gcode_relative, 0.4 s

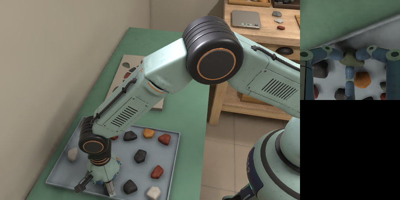R 570 94 16, 0 -1 -100, 52 -85 0, 27, tips 0 -22 132, 18 10 133, -18 10 133. Base. Camera 382 474 765, 9 -72 -69, -99 -11 -1

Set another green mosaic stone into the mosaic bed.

G91 G1 X0.0 Y-0.1 Z11.4 A0.0 B0.0 C0.0 S12.0
